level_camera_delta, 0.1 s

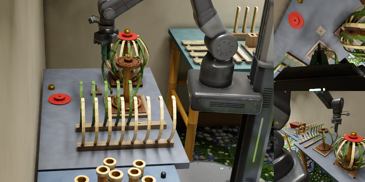R -90 781 1791, 0 100 -1, 59 1 81, 10. Base. Camera 1742, 3 46 89, 100 -5 0

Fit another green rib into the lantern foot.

R505501497500500500490 B500500500
